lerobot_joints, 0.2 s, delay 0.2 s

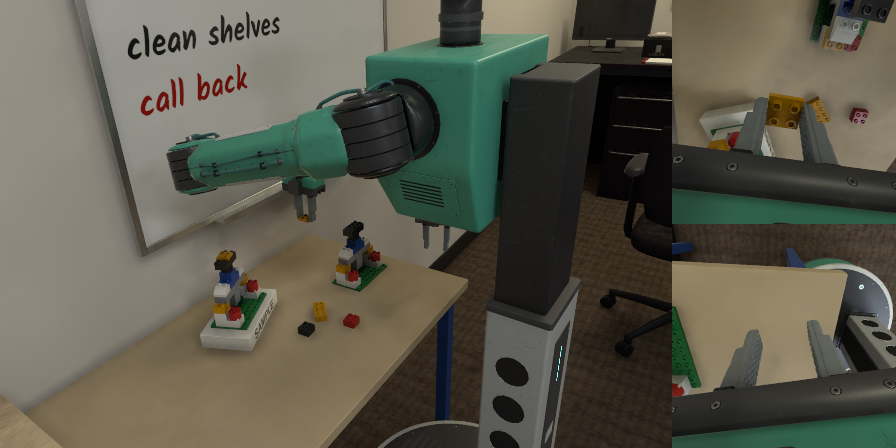R joints 55 68 -116 136 -145 64 -21, 243 -288 109, -1 1 -100, -97 -26 1, 44. L joints 76 11 -96 93 75 -82 -2, 518 -58 230, 1 0 -100, -100 -8 -1, 31. Torso joints 773. Base. Camera -375 888 817, 58 -69 -43, -79 -62 -6
{"right_j1.pos": 55.3, "right_j2.pos": 68.1, "right_j3.pos": -116.0, "right_j4.pos": 136.0, "right_j5.pos": -145.3, "right_j6.pos": 64.2, "right_j7.pos": -20.5, "right_grip.pos": 40, "left_j1.pos": 76.2, "left_j2.pos": 10.7, "left_j3.pos": -96.3, "left_j4.pos": 92.9, "left_j5.pos": 75.2, "left_j6.pos": -82.0, "left_j7.pos": -1.6, "left_grip.pos": 28, "t1.pos": 773.0, "forward.pos": 0.0, "left.pos": 0.0, "turn_left.pos": 0.0}

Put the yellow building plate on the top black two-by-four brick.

{"right_j1.pos": 55.3, "right_j2.pos": 68.1, "right_j3.pos": -116.0, "right_j4.pos": 136.1, "right_j5.pos": -145.3, "right_j6.pos": 64.3, "right_j7.pos": -20.5, "right_grip.pos": 40, "left_j1.pos": 72.5, "left_j2.pos": -1.3, "left_j3.pos": -98.5, "left_j4.pos": 86.7, "left_j5.pos": 72.1, "left_j6.pos": -81.2, "left_j7.pos": 5.1, "left_grip.pos": 0, "t1.pos": 772.6, "forward.pos": -0.1, "left.pos": 0.0, "turn_left.pos": 0.0}
